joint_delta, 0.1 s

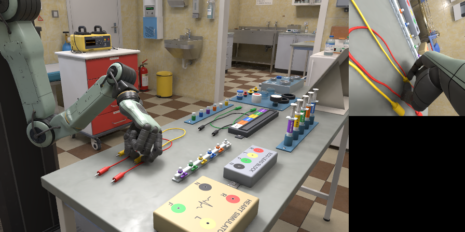R joints -33 1 131 -37 -97 -3, 502 107 2, 13 -47 -87, 98 17 5, 0, tips 22 47 128, 24 74 129, 8 52 78, -14 50 70. Torso joints 498. Base. Camera 1053 -318 375, -66 68 -33, 72 70 1

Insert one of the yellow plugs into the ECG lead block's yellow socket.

R493525510494467485501t502510495i502490496m500501498r500501498 B500500500
